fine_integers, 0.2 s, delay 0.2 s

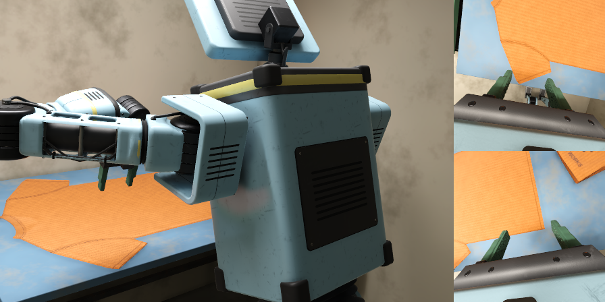R 438 -227 1029, 47 1 -88, 0 -100 -1, 84. L 367 239 1017, 34 0 -94, -2 -100 0, 67. Base. Camera -647 769 1437, 72 -64 -27, -65 -76 8
43822,-22674,102872,-30401,87,-7649,8401,36742,23923,101654,30940,-336,5365,6701,0,0,0

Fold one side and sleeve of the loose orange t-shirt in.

44092,-22537,98501,-30335,118,-7584,7118,36603,24108,97313,31067,-346,4833,5987,-10,28,0
